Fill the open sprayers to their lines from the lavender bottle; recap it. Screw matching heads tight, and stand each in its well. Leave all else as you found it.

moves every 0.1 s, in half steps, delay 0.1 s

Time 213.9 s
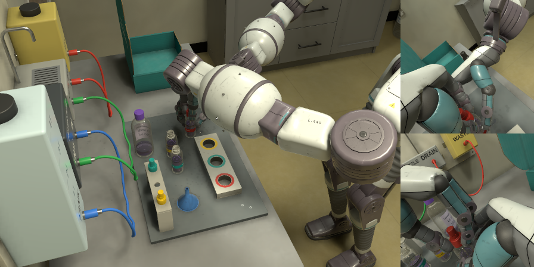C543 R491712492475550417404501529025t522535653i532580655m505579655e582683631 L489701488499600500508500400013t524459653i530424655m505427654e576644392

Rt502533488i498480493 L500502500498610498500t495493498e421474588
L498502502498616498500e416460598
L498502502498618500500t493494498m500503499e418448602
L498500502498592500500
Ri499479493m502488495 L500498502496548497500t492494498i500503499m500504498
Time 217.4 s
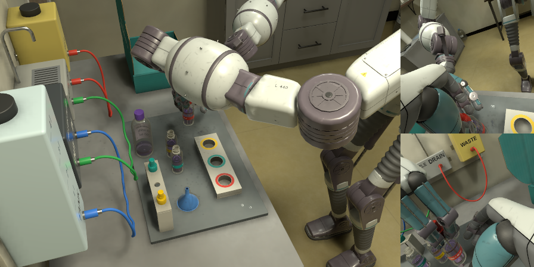C543 R492703500487556418401500515048t521524653i530593654m506592655e574669643 L490688486500600500446500416014t521460653i530428654m506424654e561633405

R482462500516466498500e422396522 L531488434500466500500t499494498i500502499m501505498
R486472500512474498500 L539502421500460500500t499493498
R492480499508484497500 L541504419500458500500i500502499m500506497
R498490500504492499500 L540504417500458498500e587500411
L539504419502458498500i500501500m500506498e588496415
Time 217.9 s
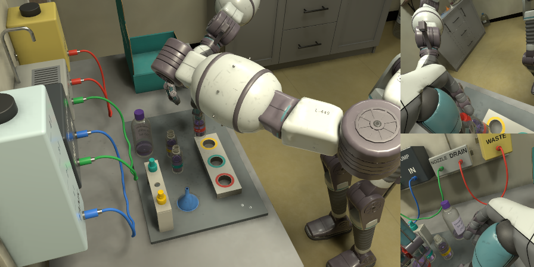C543 R490696500505564423400501494048t521524653i530593654m506592655e558648648 L499686469500600499475499403013t521460653i530429653m506424654e576633385

L540504417502458500500e594494420
L539506419500458500500e597494426
L540504417500458500500e598490435
R500502500 L539508421502458500500e597490440
L536512426502462500500e590490450
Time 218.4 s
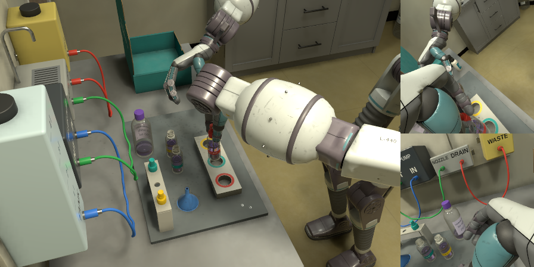C543 R490696500506564423400501493048t521524653i530593654m506592655e557647648 L509687448500600499512499401013t521460653i530429653m506424654e600631366

L531516438500468500500e576492460
L520520454500476500500e554496475
L512522471500486500500
L506520487500494500500t499496499i500499500
L501514496
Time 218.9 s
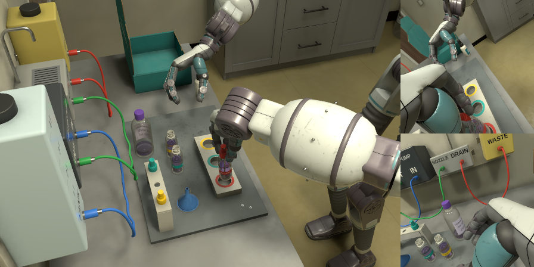C543 R490696500506564423400501493048t521524653i530593654m506592655e557647648 L515692436500600500534500406013t521460653i530429653m506424654e617629357

hold
Lt499498500i500498501m500504499
hold
hold
Lm500503499
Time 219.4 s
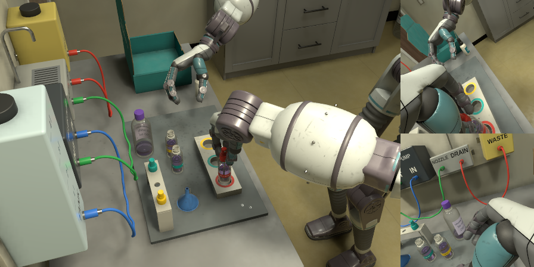C543 R490696500506564423400501493048t521524653i530593654m506592655e557647648 L515693436500600500534500406015t521461654i530427654m506424655e617630357

L500502502
L501504504
L501508506
L501508506
L501508504
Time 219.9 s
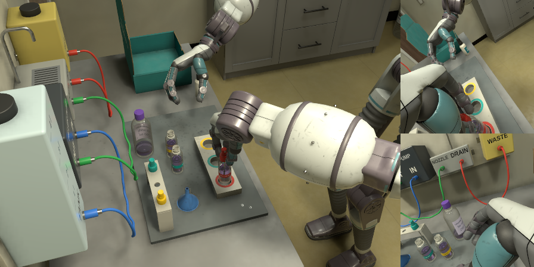C543 R490696500506564423400501493048t521524653i530593654m506592655e557647648 L515694437500600500534500406015t521461654i530427654m505424655e617630358

hold
hold
hold
L500502500
L500504502
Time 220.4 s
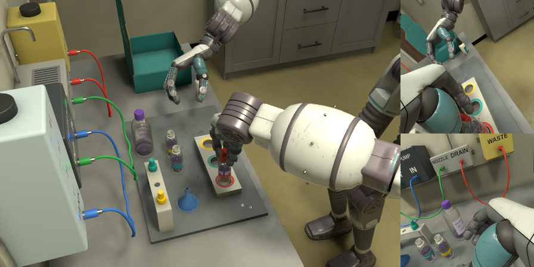C543 R490696500506564423400501493048t521524653i530593654m506592655e557647648 L515695437500600500534500406015t521461654i530427654m505424655e617631358

L500510502
L500512500
L500512500
L498508500
hold
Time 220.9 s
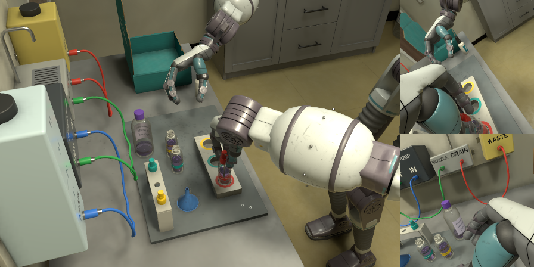C543 R490696500506564423400501493048t521524653i530593654m506592655e557647648 L515697437500600500534500406015t521461654i530427654m505424655e617632358

L500502500
hold
hold
L500504498
L500508500
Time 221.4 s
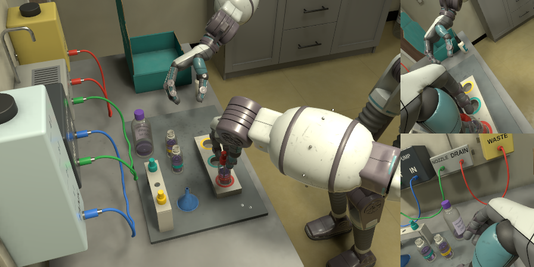C543 R490696500506564423400501493048t521524653i530593654m506592655e557647648 L515698437500600500534500406015t521461654i530427654m505424655e617632358

L500512500
L500512500
hold
hold
hold
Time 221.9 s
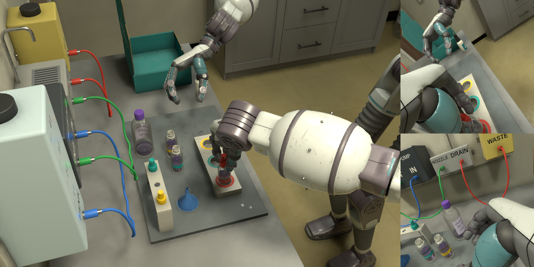C543 R490696500506564423400501493048t521524653i530593654m506592655e557647648 L515700437500600500534500406015t521461654i530427654m505424655e617633359

hold
Lt500498499m500502499
Lt500499500m500501500
Lt500501500i500499500m500499500
hold
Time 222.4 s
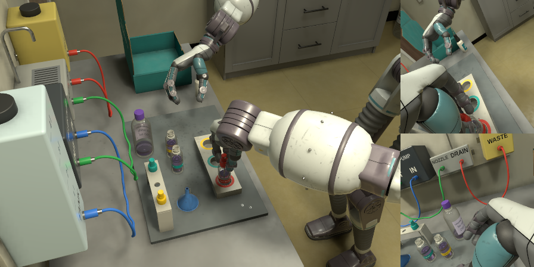C543 R490696500506564423400501493048t521524653i530593654m506592655e557647648 L515700437500600500534500406016t521462654i530427654m505424655e617633359

Lt500501500i500498500m500498500
Lt500502500i500498500
Lt500505500i500495500m500495500
Lt500507500i500492501m500493500
Lt500505500
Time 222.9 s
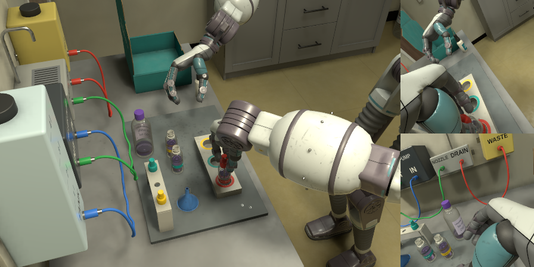C543 R490696500506564423400501493048t521524653i530593654m506592655e557647648 L515700437500600500534500406024t521465654i530423654m505420655e617633359

Lt500502500i500495501
Li500498500
hold
hold
Li500499500
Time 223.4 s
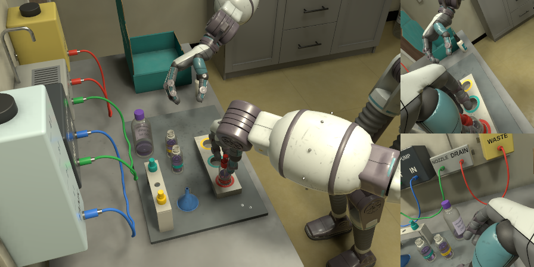C543 R490696500506564423400501493048t521524653i530593654m506592655e557647648 L515700437500600500534500406032t521469654i530417655m505416655e617633359

hold
hold
R501502496500504500500 L500492500500496500500
R501504490498512502500 L500480500500494500500
R503510478494524501500 L498460500500488500500
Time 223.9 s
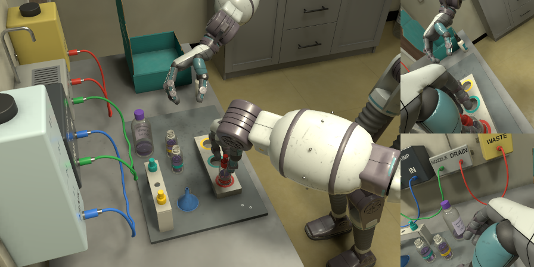C543 R489697500505564423400501495048t521524653i530593654m506592655e557647648 L515699437500600500535500406033t521469654i530416655m505416655e617633359

R504514468492534503500 L495448495500482500500e506472487
R504518458491544505500 L484446488500474500500
R502520452489550505500e549632408 L471456478500464500500
R503520448489554505500e553632388 L456474468500456500500
R503520448489556505500e555624374 L445488458500450500500
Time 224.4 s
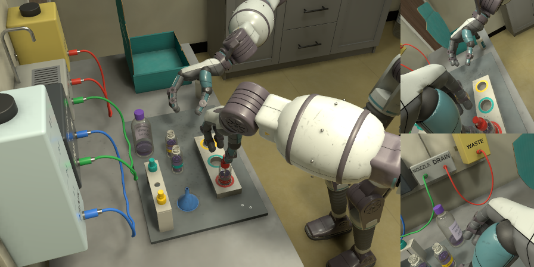C543 R489700491478558422404500528048t521524653i530593654m506592655e566671635 L511688434500600500555500416033t521469654i530416655m505416655e619628356

R503522448489554505500e555616364 L441500456500448500500
R499522449489552505500e549598361 L439502455500446500500
R494520453491542505500e537574376 L439502455500446502500
R491518458495532503500e524548398 L438498453500446502500
R490518470498518502500e511528435 L440502453498446502500
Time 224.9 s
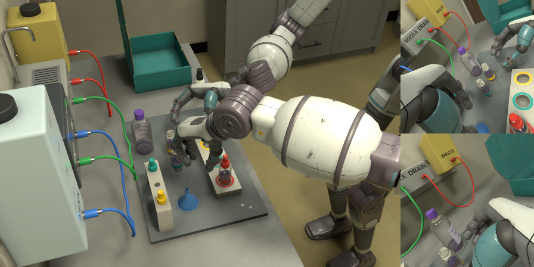C543 R487705480446552434423501564048t521524653i530593654m506592655e578696604 L496687423501600500586500450033t521469654i530416655m505416655e617626356

R491510481498508502500e501512464 L439500455498446502500
R493506493 L439502455498446502500
L439500455498448502500
L445502458498452502500
L452502465498458502500
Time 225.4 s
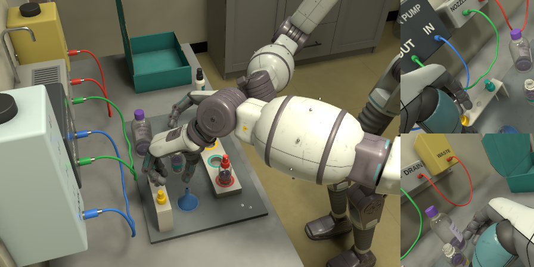C543 R485708476442551436427501568048t521524653i530593654m506592655e579700595 L481687411501600501600499493033t521469654i530416655m505416655e611628359

L465502473498470502500
L478500485498480500500
L489500492
hold
hold
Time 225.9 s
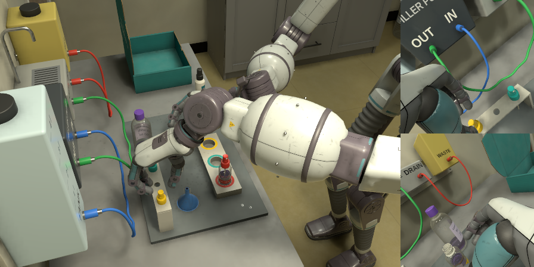C543 R485708476442551436427501568048t521524653i530593654m506592655e579700595 L475687406501600500599499513033t521469654i530416655m505416655e606630363

hold
hold
hold
R497502495 L500504500
R493506493 L500510500
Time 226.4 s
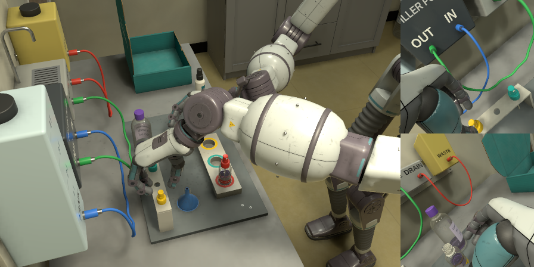C543 R485708476442551436427501568048t521524653i530593654m506592655e579700595 L475687406500600500599500513033t521469654i530416655m505416655e606630363

R486512484 L500518500
R479518479 L500526500e502504500
R475520474 L500532500
R475520474 L500536498
R482514481 L500536500
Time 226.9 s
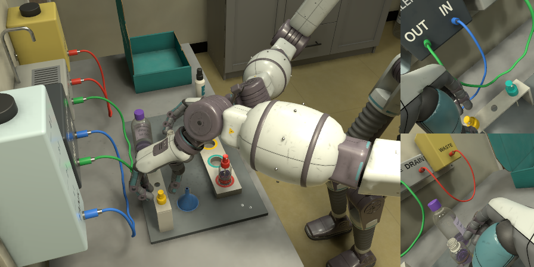C543 R481711472442551436427501568048t521524653i530593654m506592655e578700591 L475693406501600500599499513033t521469654i530416655m505416655e606631363

R489508488 L500532500
R495504495 L500522500
L500512500
L500504500
hold
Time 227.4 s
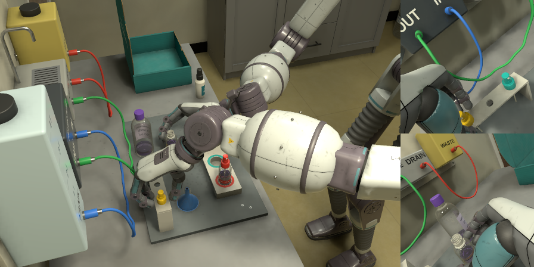C543 R479713469442551436427501568048t521524653i530593654m506592655e577701587 L475698406501600500599499513033t521469654i530416655m505416655e606635364

hold
hold
hold
Rt500503500i500499500m500497500 Lt501496500i500503500m501503500
Rt500506500i500495500m500494500 Lt501493500i500506500m501506500
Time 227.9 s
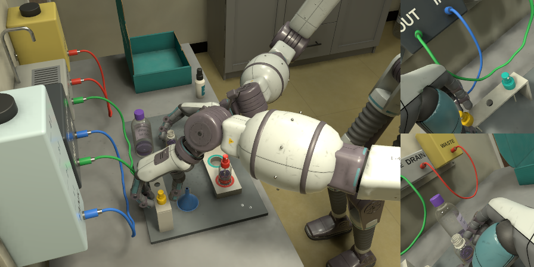C543 R479713469442551436427501568048t521524653i530593654m506592655e577701587 L475699406500600500599500513033t521469654i530416655m505416655e606635364

Rt500509500i500492500m500491500
Rt500511500i500490500m500490500 Lt500494500i500507500m500506500
Rt500511500i500489500m500489500 Lt500495500i500507500m500506500
Rt500502500i500493501m500499500 Lt500495499i500507499m500501499
Rt501513496i500494498m500496498 L502504500t500494500i500502499
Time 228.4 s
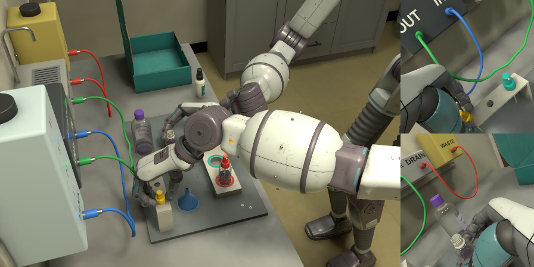C543 R479713470442551436427501568029t522532654i530582655m506582656e577701587 L474698406500600500599500513018t522460654i530422656m506422656e606635364

Rt502527491i500487495m500492496 L502504500500500500500t500497498i500506498m500504498
Rt504536486i499481492m500489495 Lt500493498i500508498m500505499
Rt503533487m500488495 L502504500t500491496i500511497m500506498
Rt503534488i499477493m501486495 Lt500490497m500506498
Ri500477492
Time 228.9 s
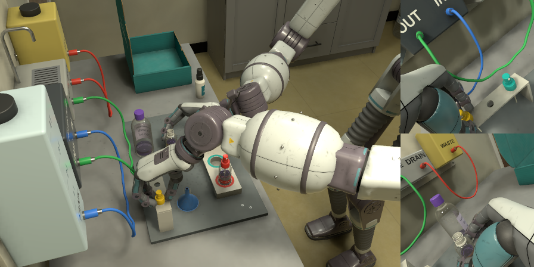C543 R479713469442551436427501568025t522536652i529582654m505582654e577701587 L474698406499600500599501514017t522459653i530422655m506422655e606635364

hold
hold
hold
hold
hold
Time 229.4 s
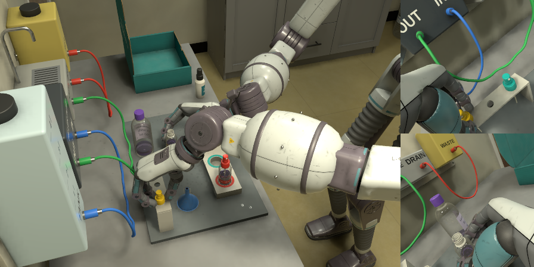C543 R479713469442551436427501568026t522535653i530581654m506581654e577701587 L474698406499600500599501514017t522460653i530422655m506422655e606635364

hold
L504502501
R502498502 L504494501
R503496505500502500500e497498504 L502482500
R508494513500506500500e503500505 L502460500
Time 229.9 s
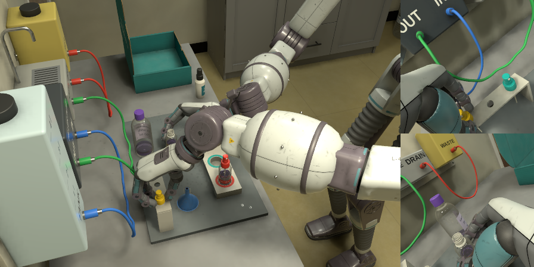C543 R479713470442551436427501568025t522535653i530581654m506581654e577701587 L474698406500600500599500514015t522458653i530422656m506422655e606635364

R517492523500512500500e514504502 L502436500i499508498
R527494536500518500500 L502418502t500495499i499504499m500503499
R533496543500524500500 L501412506500498500500e493462491
R534500549500528500500t503535487m500486495 L504418519500496500500t500493498e489466494
R536502549500530500500 L505432535500496498500e484474500
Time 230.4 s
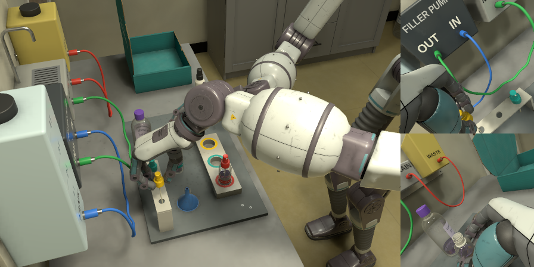C543 R484712478434551445437501578025t522535653i530581654m506581655e582702588 L475680407499600500599501514014t522459653i530425655m505424655e606628362

R536504549500530500500 L510456560500496498500e477490509
R534504545500528500500 L513476582500494500500e472502516
R525504538500522500500 L517492599500494500500e465510523
R519506527502516500500 L520502606t500492498i500505498e460516529
R508506513 L519504610500496498500t500491498i500506498m501504499e455518532
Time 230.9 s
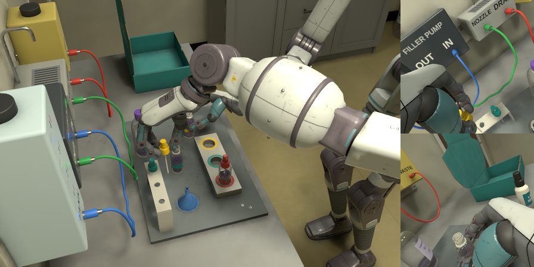C543 R491712490424551461455501589025t522535653i530581654m506581655e591706586 L478672425500600500598500519014t522458653i530425655m505423655e600626364

R503504505500504500500 L520504608500494498500t500490497e452518538
R500502502 L520502608500494500500e450518542
L520502608500494500500t501490497e449518546
R502502500 L519506610t501491497e447520551
L518502607500496500500e446518555
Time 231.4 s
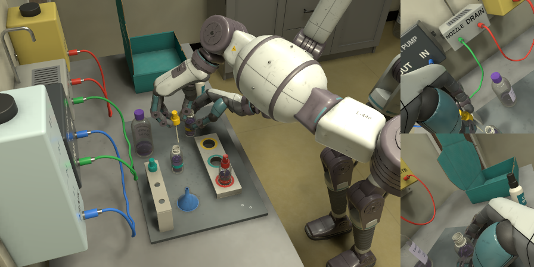C543 R492713491422551463458501591025t522535653i530581654m506581655e593707586 L483673452500600500597500524014t522458653i530425655m506423655e588631373

L520504608500494500500e444518559
L520504608500494498500e443518563
L518504603498494498500e447518565
L517504595498496500500e453516564
L516512577500496500500e464516554
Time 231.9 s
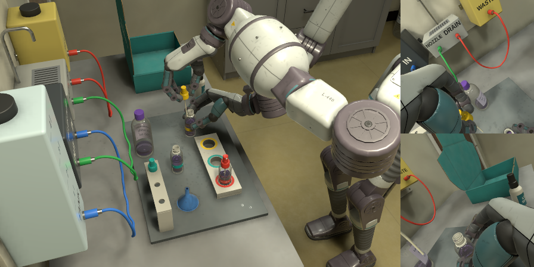C543 R492713491422551463458501591025t522535653i530581654m506581655e593707586 L487674479500600500596500528014t522458653i530425655m506423655e575635388

L511516556500496500500e475516539
L504514529t500492498i500505499
L502512512t500493498i500504499m500503498
hold
hold
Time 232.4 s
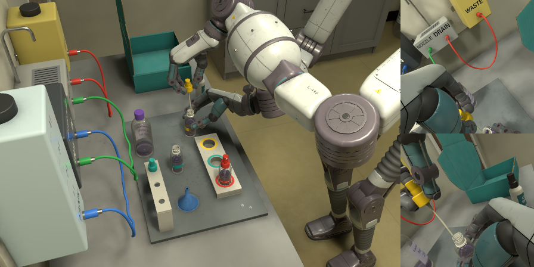C543 R492713491422551463458501591025t522535653i530581654m506581655e593707586 L488677489500600499595500530014t522458653i530425655m506423655e569639397

Lm500503499
hold
hold
L498502502
L495502505
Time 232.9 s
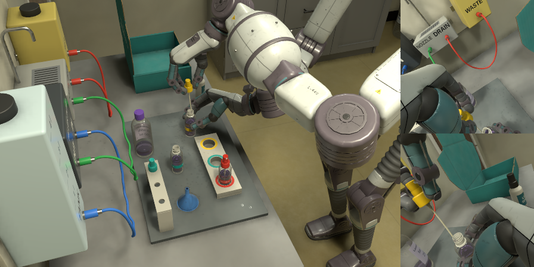C543 R492713491422551463458501591025t522535653i530581654m506581655e593707586 L488677489500600499595500530014t522458653i530425655m506423655e569639397

L495508509
L494514511
L499526508500500502500
L501532504497500504500
L504542499497500506500
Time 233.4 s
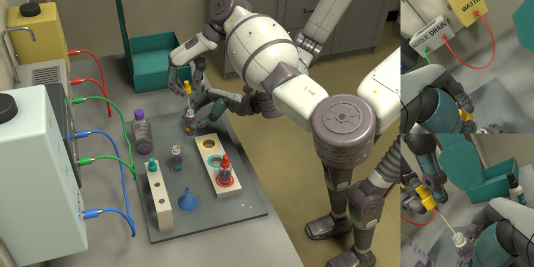C543 R492713491422551463458501591025t522535653i530581654m506581655e593707586 L487681491500600499595501530014t522458653i530425655m506423655e568640399

L506546499497500506500e510516497
L510552497497500506500e512518498
L508548499497500506500e512518500
L508540499497500504500
L504526499
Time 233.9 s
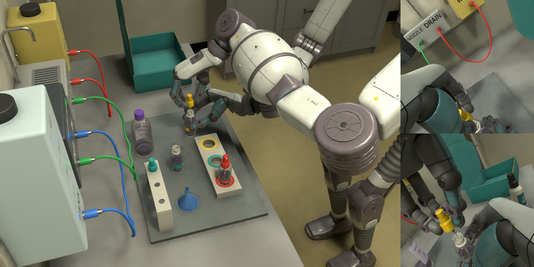C543 R492713491422551463458501591025t522535653i530581654m506581655e593707586 L489693490495600496595506530014t522458653i530425655m506423655e571645399

hold
L502506500
L500500500
hold
hold
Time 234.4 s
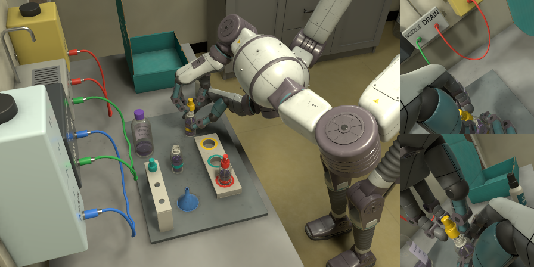C543 R492713491422551463458501591025t522535653i530581654m506581655e593707586 L489695490495600496595506530014t522458653i530425655m506423655e572647399

hold
hold
hold
hold
L502500500497500504500
